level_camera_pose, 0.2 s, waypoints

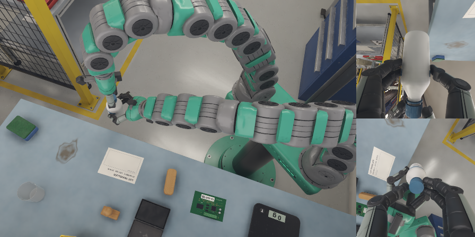R -182 734 429, -2 100 1, -21 -1 98, 27, tips 0 -23 145, 12 23 146, -12 21 147. L -180 807 429, -75 58 32, -39 0 -92, 50, tips 0 35 145, 12 -32 146, -12 -32 146. Camera 943, 5 90 44, 100 -6 0
R454683357498600501479499598027t500500500i500500500m500500500 L455702357425558532461500408050t500500500i500500500m500500500

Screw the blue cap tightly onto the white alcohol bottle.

R454683357498600501479499598020t500503500i500497500m500495500 L455702357425558532461500408034t500469489i500524493m500525493
